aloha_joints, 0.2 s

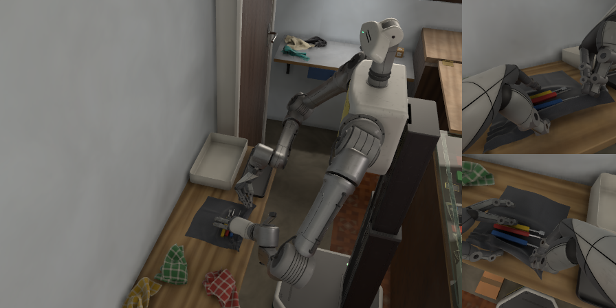R joints 35 25 -80 105 24 -64 104, 431 73 55, -39 42 -82, 90 0 -43, 0, tips 17 44 136, 26 52 135, 7 54 137, -11 52 132. L joints 20 54 -84 94 -65 -33 158, 451 171 27, 21 -50 -84, -97 0 -24, 88, tips 13 -20 134, 24 -103 137, 6 -144 126, -16 -142 117. Torso joints 906. Base. Camera 178 1222 1371, 21 -72 -66, -96 -29 1
[0.348, 0.949, -1.464, 1.649, -1.127, -0.574, 2.761, 0.85, 0.013, -0.020, 0.134, 0.024, -0.103, 0.137, 0.006, -0.144, 0.126, -0.016, -0.142, 0.117, 0.608, 0.436, -1.403, 1.837, 0.411, -1.121, 1.807, 0.00, 0.017, 0.044, 0.136, 0.026, 0.052, 0.135, 0.007, 0.054, 0.137, -0.011, 0.052, 0.132, 0.906, 0.000, 0.000, 0.000]

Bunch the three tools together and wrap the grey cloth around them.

[0.354, 0.953, -1.487, 1.693, -1.036, -0.621, 2.655, 0.74, 0.012, -0.013, 0.134, 0.025, -0.103, 0.135, 0.007, -0.103, 0.136, -0.011, -0.103, 0.132, 0.608, 0.437, -1.403, 1.837, 0.412, -1.121, 1.807, 0.00, 0.018, 0.055, 0.132, 0.024, 0.047, 0.133, 0.006, 0.049, 0.134, -0.012, 0.052, 0.132, 0.906, 0.000, 0.000, 0.000]
